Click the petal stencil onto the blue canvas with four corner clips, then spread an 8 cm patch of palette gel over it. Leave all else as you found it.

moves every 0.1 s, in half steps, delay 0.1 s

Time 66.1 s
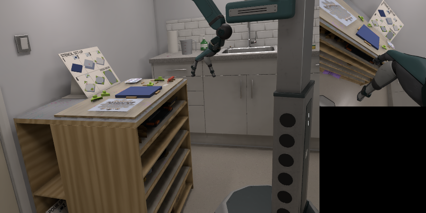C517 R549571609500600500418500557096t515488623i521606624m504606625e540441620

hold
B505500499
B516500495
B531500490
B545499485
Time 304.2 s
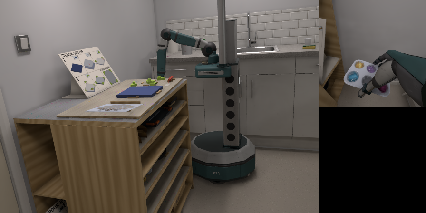C517 R453653808471589465423500564061t515494625i515595626m506546563e511525807

R493384493
R495384493
R495382493500498498500
R493382493
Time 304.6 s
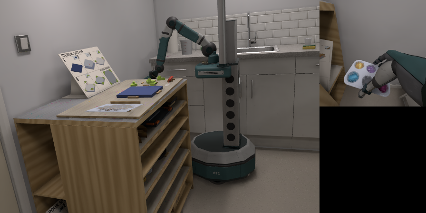C517 R451629807471589465422500563061t514494625i515595626m506546563e523505805

R493384493
R493384493500498500500
R495382493
R494384489500498500500
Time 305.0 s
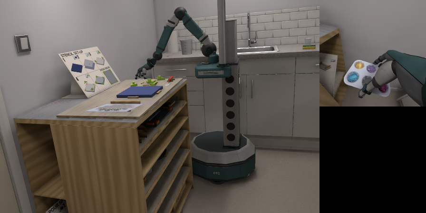C517 R450604805472589465422500562061t514494625i515595626m506546563e539489802

R493390475500496500500
R494400456500492500500
R495422434498488500500
R496446415498484500500
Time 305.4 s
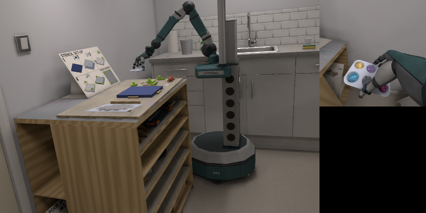C517 R449582799473589463419500559061t514494625i515595626m506546563e554481799

R496472403498482502500
R499488396496482503500
R500498392496482501500
R502500392496482501500
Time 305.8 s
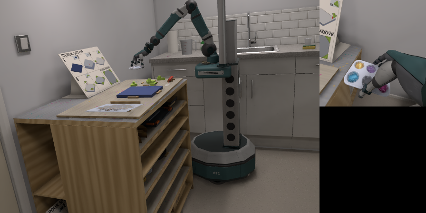C517 R449577779477588459412500548061t514494625i515595626m506546563e558479795

R502502392496482501500t501510502
R500502394496482503500
R500502394496482503500
R500502394496482501500
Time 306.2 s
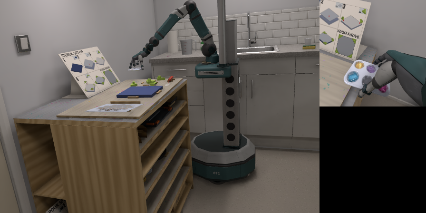C517 R449577758482587454407500536061t515494625i515595626m506546563e556480790

R499506398496484501500
R496512405498486500500
R492522418498488500500
R489528431498490500500
